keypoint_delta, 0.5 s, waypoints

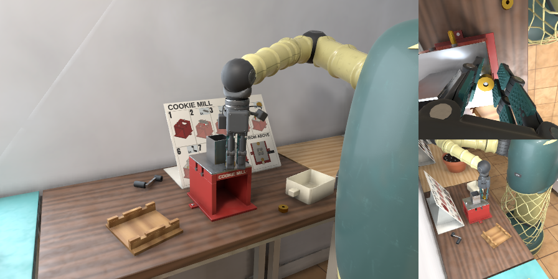R 70 312 793, -1 100 0, -2 0 -100, 27. Base. Camera 469, 0 30 95, 100 1 0

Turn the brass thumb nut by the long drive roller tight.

R493500488534501475466500525 B500500500
